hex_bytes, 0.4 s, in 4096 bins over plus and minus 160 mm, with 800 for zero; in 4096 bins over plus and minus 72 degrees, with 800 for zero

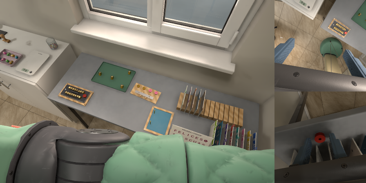R 476 1001 145, 11 96 27, -93 0 37, 40. L -713 367 684, 0 100 0, 100 0 -7, 110. Base. Camera 1783, -4 85 52, 100 4 0

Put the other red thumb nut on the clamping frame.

7FB807843800800800A287FE7FE800800800800000800800800
